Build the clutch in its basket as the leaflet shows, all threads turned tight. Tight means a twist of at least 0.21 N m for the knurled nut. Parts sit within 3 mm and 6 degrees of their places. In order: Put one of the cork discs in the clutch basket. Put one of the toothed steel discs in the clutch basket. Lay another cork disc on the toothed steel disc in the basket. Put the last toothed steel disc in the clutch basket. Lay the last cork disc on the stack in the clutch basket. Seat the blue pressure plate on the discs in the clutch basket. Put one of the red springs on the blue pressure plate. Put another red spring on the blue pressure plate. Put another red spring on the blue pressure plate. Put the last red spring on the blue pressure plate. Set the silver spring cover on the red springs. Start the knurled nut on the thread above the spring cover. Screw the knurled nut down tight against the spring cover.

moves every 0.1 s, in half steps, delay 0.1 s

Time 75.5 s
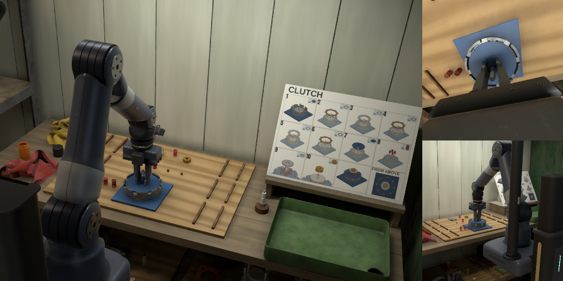C529 R456719576500600500596500472029e439600519

hold
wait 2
R501482498
R501460498
R502438501
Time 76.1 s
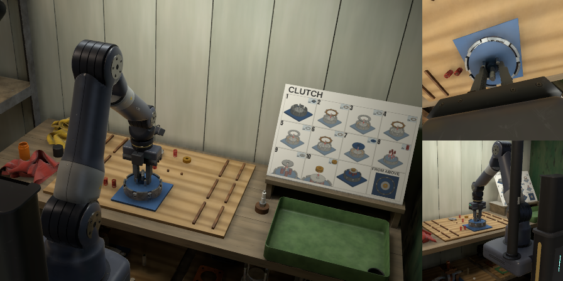C529 R456717576500600500596500472028e438599517

R504428509
R511442526504496500500
R518466546512490500500
R528488570517486498500
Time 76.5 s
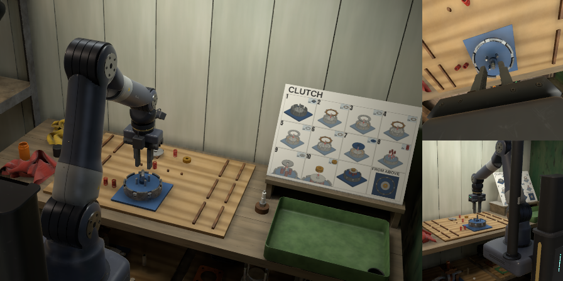C529 R457704580500600503596500474028e437597513

R536502588520484497500
R537514595522484498500
R538518598523482499500
R538522598524480497500
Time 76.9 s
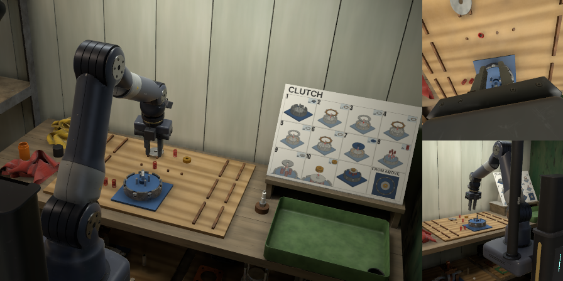C529 R464705600500598517599503486028e442602524

R539524599524480497500
R538524598523482496500
R535524594523484496500
R529526577520486497500
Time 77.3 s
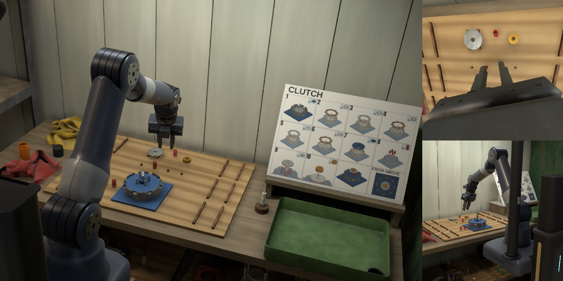C529 R472711621498594533600502500028e448612536

R524528561517486498500
R516530543514490499500
R511528526510494499500
R505516512
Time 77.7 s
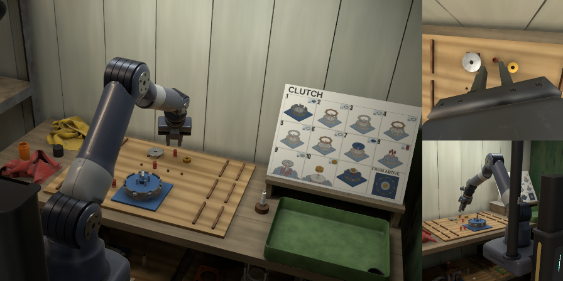C529 R476717634495590543600501509028e452619543

hold
hold
hold
hold
R499508506
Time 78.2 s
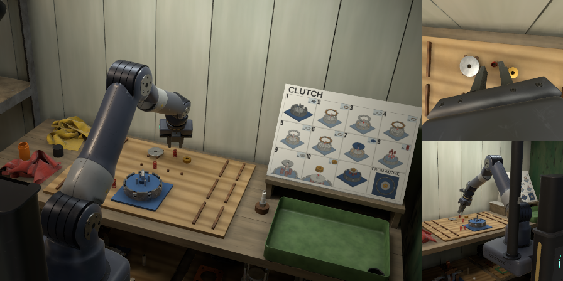C529 R477719635496590544600500510028e453620543

R500516513
R501522514
R501524510
R500524504
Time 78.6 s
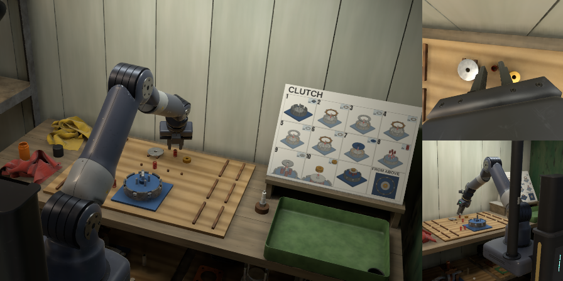C529 R477723638495590544600500510028e453624547

R500520500500500500500
R499516497
R501510498
R501504498
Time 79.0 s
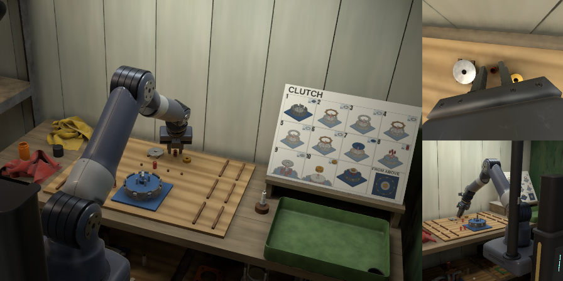C529 R477727638495590544600500510028e454625548

hold
hold
R499498497500500500482
hold
hold
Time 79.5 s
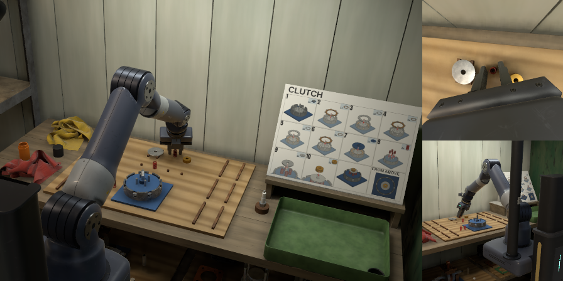C529 R477727638496590544600500510018e454626548

hold
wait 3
R501480498
R499458497
R494440485
